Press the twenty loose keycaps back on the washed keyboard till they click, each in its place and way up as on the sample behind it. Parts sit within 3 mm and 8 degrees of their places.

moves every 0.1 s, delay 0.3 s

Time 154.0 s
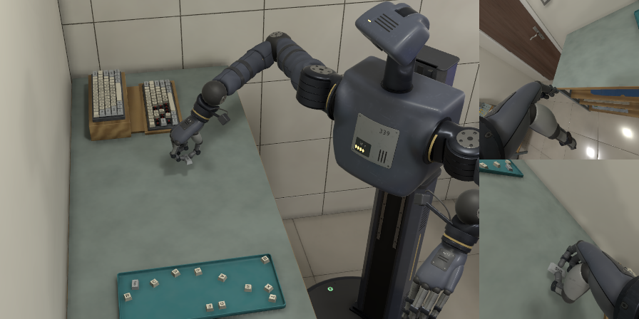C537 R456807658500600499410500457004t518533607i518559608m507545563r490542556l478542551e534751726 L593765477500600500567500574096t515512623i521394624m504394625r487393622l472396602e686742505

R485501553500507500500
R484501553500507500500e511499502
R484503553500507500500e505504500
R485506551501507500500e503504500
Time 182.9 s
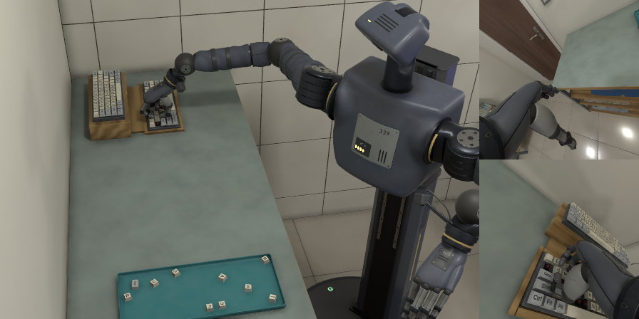C537 R429816717500600499400500491006t518532607i518563608m506544566r491541559l478541553e532757725 L593765477500600500567500574096t515512623i521394624m504394625r487393622l472396602e686741505

R501484493500501500500m500500503r500500502l500500502
R502484477500504500500m500500505r500500504l500500503
R504487461500506500500t499498500i499501500m500500506r499499504e500494501
R505490450500507500500r499500504e495498499
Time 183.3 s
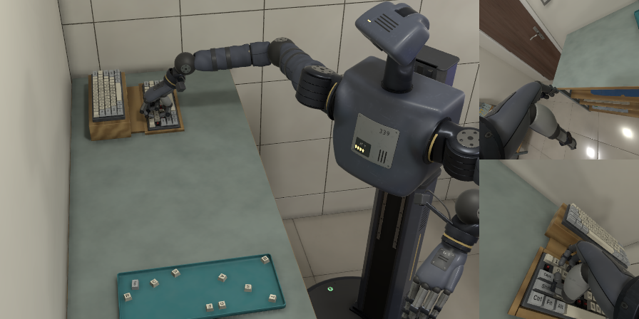C537 R429813716500600499400500492006t518532607i518563608m506544567r491541560l478541554e533756725 L593765477500600500567500574096t515512623i521394624m504394625r487393622l472396602e686741505

R504492447500508500500t500499500l501499503e491498498
R504495446500508499500m500500501r500500502e484498496
R505498446500508499500m500500501l501499502
R505500446500508500500
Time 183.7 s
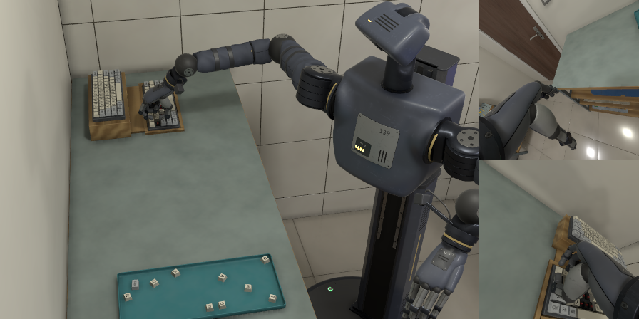C537 R431808699499600500400499501008t517530607i518564608m506543573r490540565l478541557e531754725 L593765477500600500567500574096t515512623i521394624m504394625r487393622l472396602e686741505

R505500446499508500500
R505500446499508500500e466497485
R505500446500508500500e461494481
R505500446500508500500e457489476
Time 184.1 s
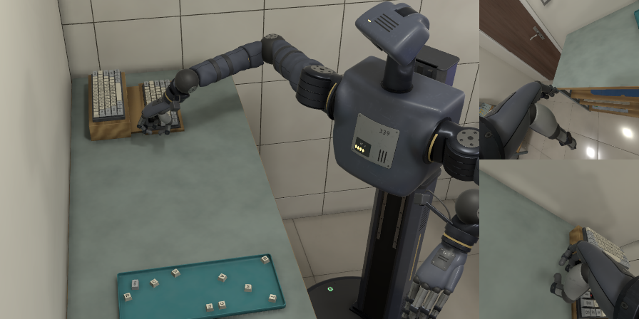C537 R434807672500600500401500514008t518530607i518564608m506543574r490540566l479539559e520752721 L593765477500600500567500574096t515512623i521394624m504394625r487393622l472396602e686741505

R505500446500508499500e456486472
R505499446499508499500
R505500446499508500500
R505501446500508500500
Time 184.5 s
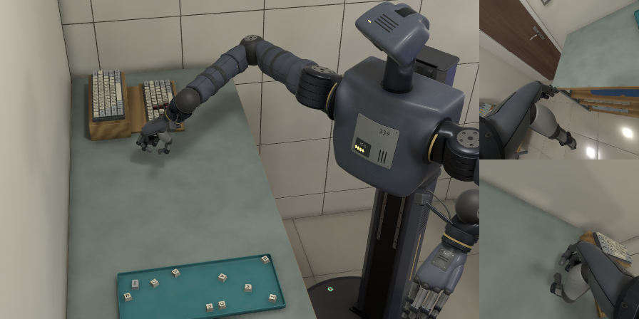C537 R435807651500600500403500525008t518530607i518564608m506543574r490540566l479539559e501748711 L593765477500600500567500574096t515512623i521394624m504394625r487393622l472396602e686742505

R505500446500508500500
R505500446500508500500
R505499446500507500500e471483442
R505499446500507500500e476486439
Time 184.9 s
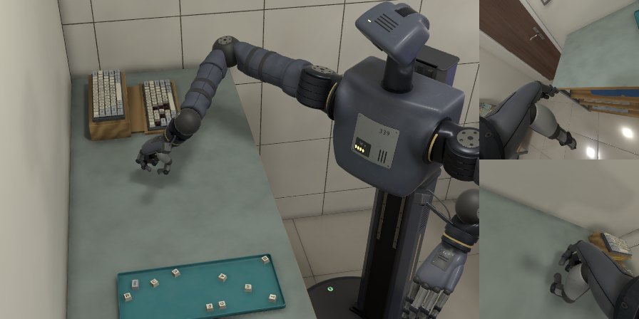C537 R438807624499600500407500538008t518530607i518564608m506543574r490540566l479539559e483740691 L593765477500600500567500574096t515512623i521394624m504394625r487393622l472396602e686741505

R505499446500508500500e482489440
R505500446499508499500e487495438
R505499446499508500500e492498439
R505500446500507500500e497499440 Le500502500
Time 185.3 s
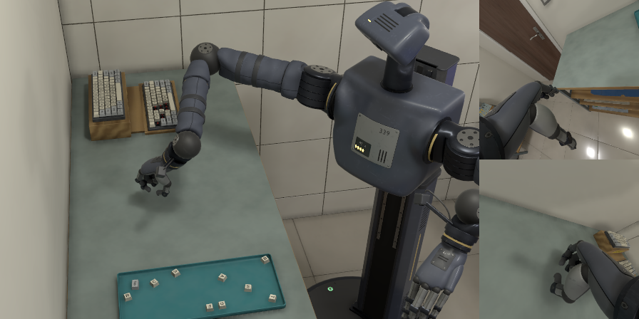C537 R440807600499600500413499548008t518530607i518564608m506543574r490540566l479539559e472734664 L593765477500600500567500574096t515512623i521394624m504394625r487393622l472396602e686741505

R505500446500507500500e502502440
R505500446500508500500e507503441
R505501446500508500500
R505505447500507500500
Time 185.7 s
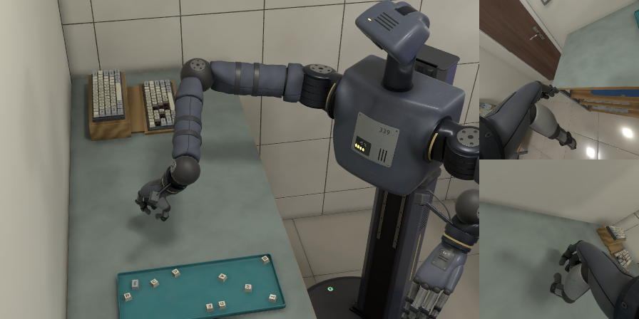C537 R442807576500600500419500559008t518530607i518564608m506543574r490540566l479539559e470734638 L593766477500600500567500574096t515512623i521394624m504394625r487393622l472396602e686742505

R505510448499507501500
R504514452499507501500
R503516457500506500500
R503513468500505500500
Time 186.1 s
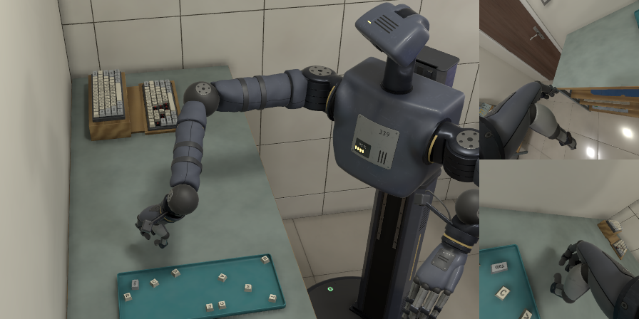C537 R444809556500600500425500567008t518530607i518564608m506543574r490540566l479539559e477739612 L593765477500600500567500574096t515512623i521394624m504394625r487393622l472396602e686742505

R502509479499503501500
R499504490
hold
hold
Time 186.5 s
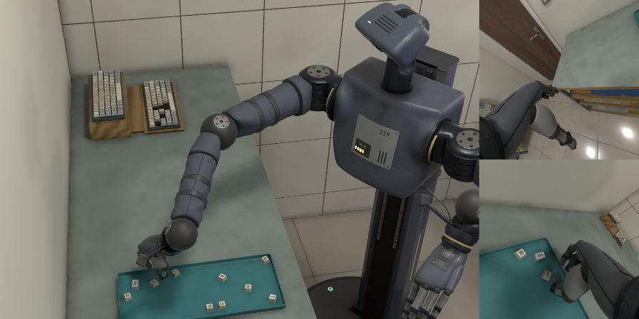C537 R446815539500600500432500573008t518530607i518564608m506543574r490540566l479539559e489747593 L593766477500600500567500574096t515512623i521394624m504394625r487393622l472396602e686742505

hold
hold
hold
R500504501
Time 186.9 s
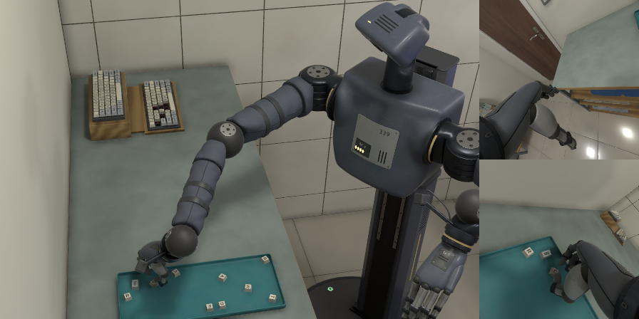C537 R446816537500600500432500573008t518530607i518564608m506543574r490540566l479539559e490748592 L593765477500600500568500574096t515512623i521394624m504394625r487393622l472396602e686742505

R500508501501500500500
R500509501
R500508500
R500506500
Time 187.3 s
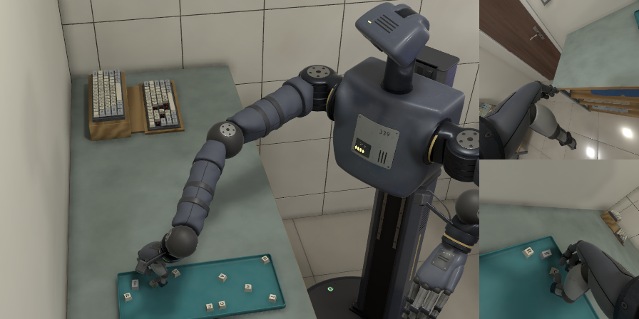C537 R446817537500600500432500573008t518530607i518564608m506543574r490540566l479539559e490749592 L593765477500600500567500574096t515512623i521394624m504394625r487393622l472396602e686742505

hold
R500501501
Rt500504500i501496500
Rt500505500i501495500
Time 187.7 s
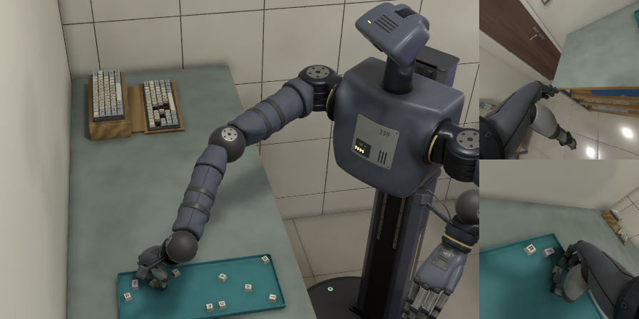C537 R446820537500600500432499573008t518530607i518564608m506543574r490540566l479539559e491751591 L593765477500600500567500574096t515512623i521394624m504394625r487393622l472396602e686742505

Ri501495500
Ri500495500
Rt500499499i500498499
Rt501502498i501496497m500500498r500500498l500500499
